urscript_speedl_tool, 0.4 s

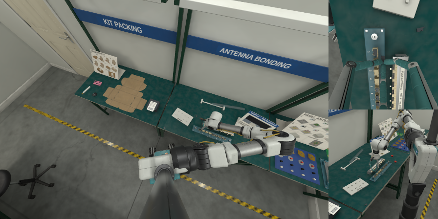R 399 1095 299, 1 100 0, 79 -1 61, 3, tips 0 -9 199, 7 4 199, -6 3 199. Base. Camera 1160, -1 91 42, 100 1 0

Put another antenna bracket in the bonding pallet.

speedl(in_tool([-0.026, -0.009, 0.033, 0.00, -0.02, -0.05]), a=5)
rq_move(255)
set_thumb([0.000, 0.000, 0.000])
set_index([0.000, 0.000, 0.000])
set_middle([0.000, 0.000, 0.000])
set_base([0.000, 0.000, 0.000])
